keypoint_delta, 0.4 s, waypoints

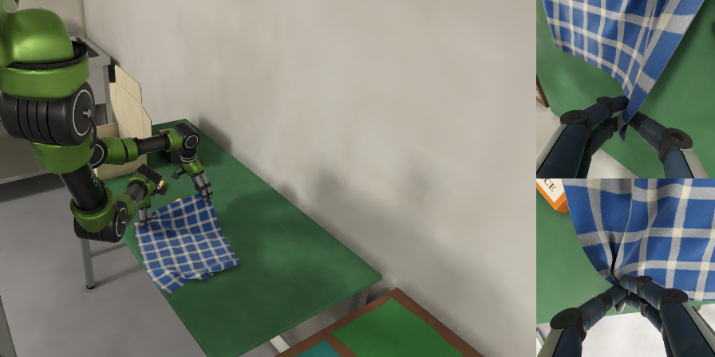R -339 1020 1334, 0 100 7, 51 6 -86, 0, tips 0 -9 145, 12 3 147, -12 5 147. L -139 975 1448, 47 82 -33, -44 54 72, 0, tips 0 2 145, 12 -5 147, -12 -3 147. Base. Camera 1071, 4 52 85, 100 -9 0

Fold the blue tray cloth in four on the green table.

R516472465495496516494499516t500529483i500476486m500477487 L515462467495507512494509510t500472481i500525487m500523486
